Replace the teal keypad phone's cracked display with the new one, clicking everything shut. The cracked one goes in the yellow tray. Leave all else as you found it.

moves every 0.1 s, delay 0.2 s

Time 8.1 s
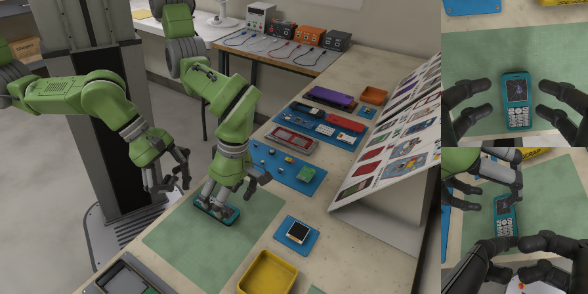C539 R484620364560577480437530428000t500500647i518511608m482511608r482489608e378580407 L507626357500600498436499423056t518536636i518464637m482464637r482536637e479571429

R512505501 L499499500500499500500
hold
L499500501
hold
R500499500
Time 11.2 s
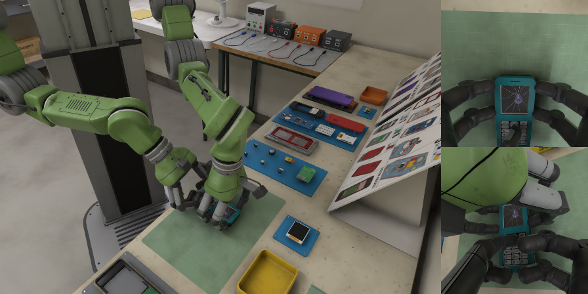C539 R495630364564574481440534428000t501498647i518511608m482511608r482489608e384582404 L505635358500600500440500420043t518530633i518470632m482471632r482530632e479572430

Rt497505499 L502497499i500517494m500517494
Rt497505499 L501496499
Rt498505498 L501497499
Rt498503498 L501497498
Rt498504498 L501497498
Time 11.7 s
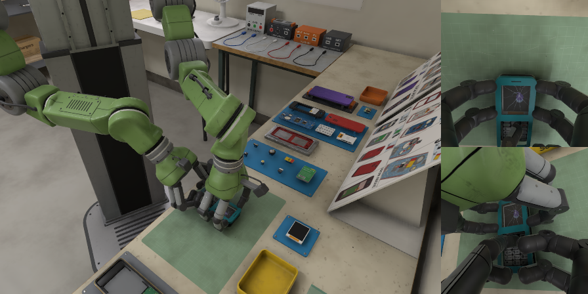C539 R495629364564574482440534428000t500500646i518511608m482511608r482489608e384582404 L505633358500600500440500420042t518530634i518472631m482472631r482530632e479572430

Rt498501499 L500497498
hold
Rt497499500
Rt497500500m500499501
Rt497500500
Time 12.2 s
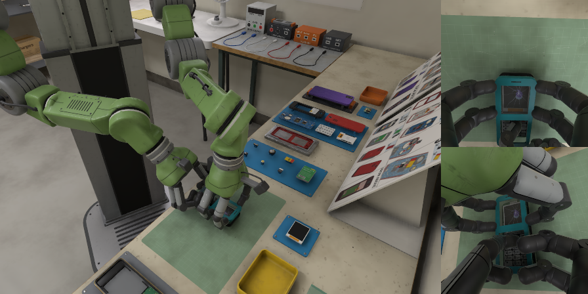C539 R495630364564574482440534428000t501499645i518511608m482511608r482489608e384582404 L506632358500600500440500420042t518530634i518472631m482472632r482530632e479572430

R494521501t497499500
Rt497498501
R496517502t497498501 L501500500
R497510502t497497501
R499503501m500501501
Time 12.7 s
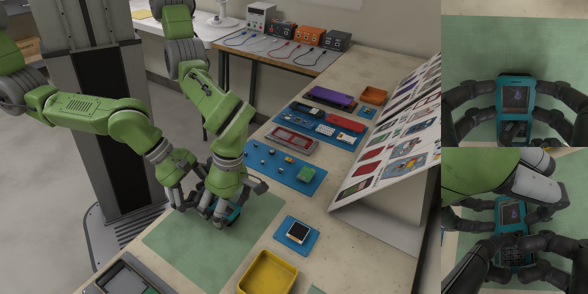C539 R495630363564575481440534428000t501496646i518511608m482510608r482489608e384582404 L505632357500600500440500420042t518530634i518472631m482472632r482530632e479572430

R500495501
R495487500t498497501m500501500 L497496497
R485481496t499499500 L491490490e500498491
R476484494t500504500 L482488478e500496482
R474491493t500505500 L473493465
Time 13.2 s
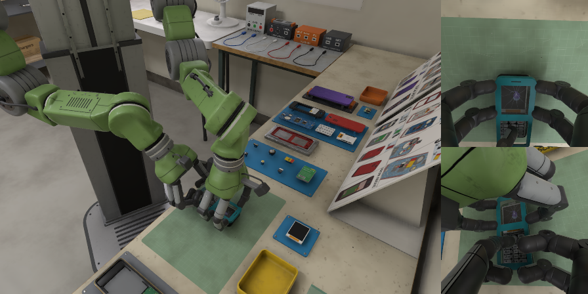C539 R493626363562577482439532428002t499493647i518511608m482511609r482489608e383581405 L505630355500600500440500420042t518530634i518472631m482472632r482530632e479571428

R481496494t501505500 L469502461
L472510464
R498500499t500502500 L481515476
Rt500501500 L491516489
L498512499
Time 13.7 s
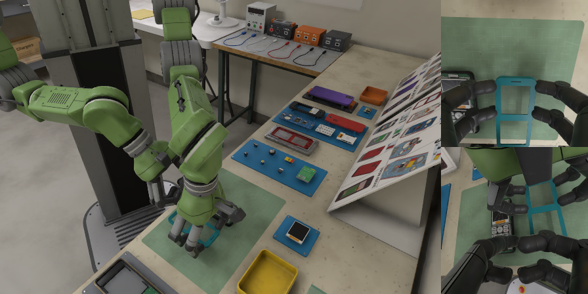C539 R485623360562577482439532428000t500499647i518511608m482511609r482489608e378581407 L492632338500600501440501420042t518530634i518472631m482471632r482530632e478568414

L500506502
hold
Lt500488496i500515495r500482494
hold
Lt500494497i500508498m500509498r500491498
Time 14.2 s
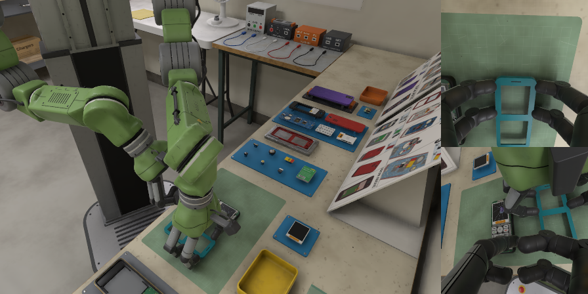C539 R485623360562577482439532428000t500500647i518511608m482511609r482489608e378581407 L491635338500600500440500420042t518530634i518472632m482471632r482530632e478568413

R500500501 Lt500501500i500501500m500501500r500499500
Li500499500m500499500r500500502
L500499501t500501503m500499500r500501503
Lt500502504i500498499m500498499r500501503
Lt500502504i500498499m500498499r500502504
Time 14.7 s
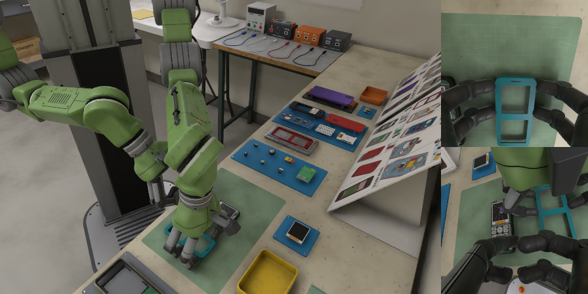C539 R485623360562577482439532428000t500500647i518511608m482511609r482489608e378581407 L491635338500600500440500420046t518532635i518470632m482469632r482532634e478568413

Lt500504504i500498499m500498499r500502504
Lt500506504r500502504
Li500499500m500499500
Lt500505501r500503503
Lt500501498
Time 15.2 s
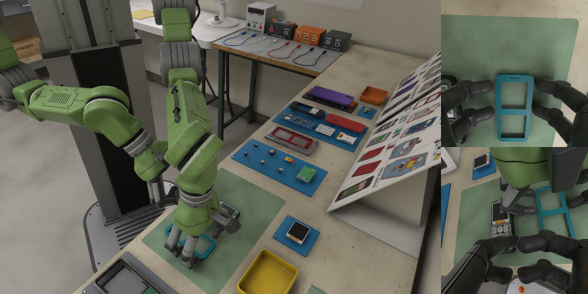C539 R485623360562577482439532428000t500500647i518511608m482511609r482489608e378581407 L491634337500600499440499420050t518533639i518468631m482467631r482532639e478568414

L499503501t500503498r500504502
L500497503t500500498r500505502
L501488505t500498499r500506502e500495503
Re500500500 L507482512t500497500e501494509
L516483524t500499500i500496505m500496505r500500497e502497519
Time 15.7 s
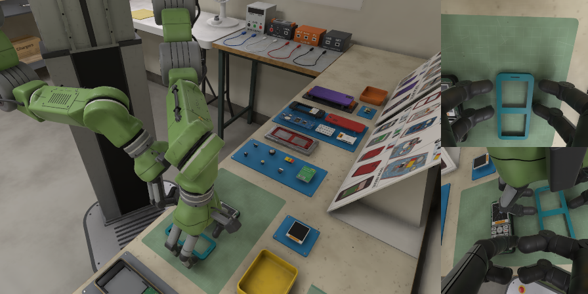C539 R485623360561577482439532428000t500500647i518511608m482511609r482489608e378580407 L491633338499600500440500420052t518535637i518467631m482467631r482535641e478568414

R503501504 L523491535t500501499i500497504m500497504r500498495
R511503508 L526495538r500499495
R516507511 L523500535
R517507511 L518500527
R513505509 L511500517
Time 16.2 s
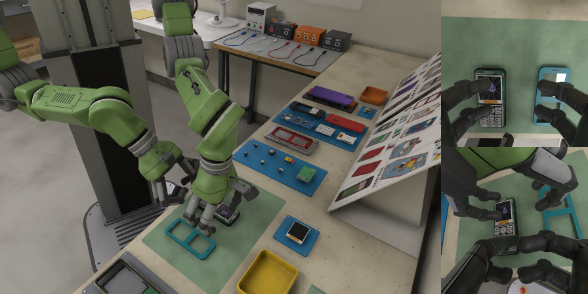C539 R489625363561577482439532428000t500500647i518511608m482511609r482489608e380580406 L502628354500600499440499420054t518535636i518464635m482464635r482535636e479569427

R506502505 L504500508
hold
L499499500
hold
hold
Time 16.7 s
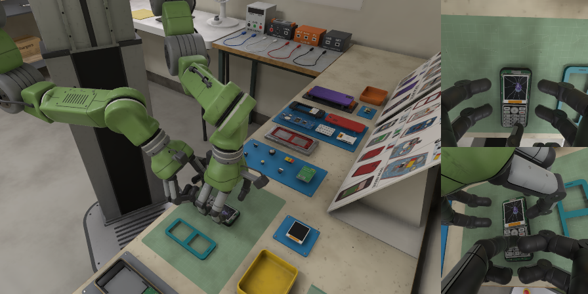C539 R492626365561577482439532428000t500500647i518511608m482511609r482489608e382580405 L505628358500600500440500420054t518535636i518464635m482464635r482535635e479569430

hold
R499500501
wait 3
R501506501 L499504501t500495495i500505495m500505495r500495495
R502512501 L499508501
R500515501 L499510501i500505496m500505496
R498513501 L499509501i500503499m500503499r500497499
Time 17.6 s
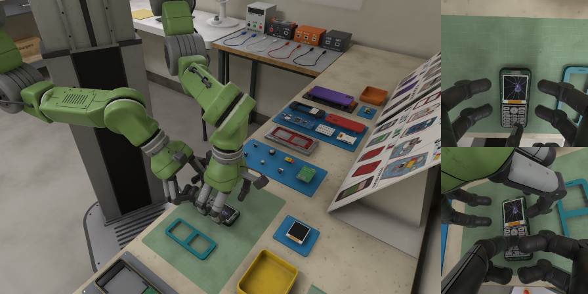C539 R492628365561577482439532428000t500500647i518511608m482511609r482489608e383581405 L505629358500600500440500420049t518532633i518467633m482467633r482532633e479570430

R496512501 L499507501
L500505500t500499500r500499500
L501504500t500502502i500502500m500502500r500498500
L501503499t500495498i500508497m500508497r500492497
L501502499t500498499i500500501m500501500r500500501
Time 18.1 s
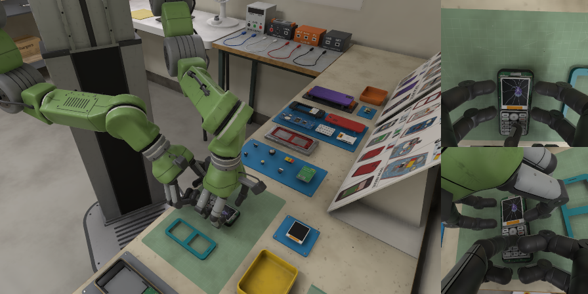C539 R493629365563575481439533428000t501500647i518511608m482511609r482489608e382581405 L504633358500600500440500420042t518530631i518471630m482471631r482529630e479570430

Rt498500500 Li500498501m500498501r500502501
Lm500496501
Lr500502500
hold
Rt499501499
